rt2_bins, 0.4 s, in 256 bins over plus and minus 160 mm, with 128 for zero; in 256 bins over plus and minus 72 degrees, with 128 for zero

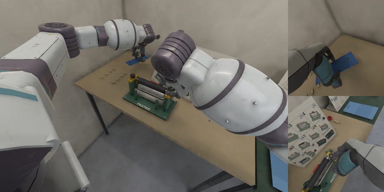R 553 286 999, 17 69 -71, 47 -69 -55, 24, tips 22 36 153, 34 80 155, 9 80 154. L 766 717 886, 0 2 -100, -5 -100 -2, 29, tips 24 -24 135, 24 -92 136, 8 -55 85. Base. Head 47 45. Camera 206 59 1347, 48 51 -71, 73 -69 0

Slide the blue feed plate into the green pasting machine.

0 118 128 124 152 139 117 205 128 128 128 128 128 128 128 128 128 106 97 140 128 128 112 224 129 126 127 129 130 127 128 128 128 128 128 128 128 128
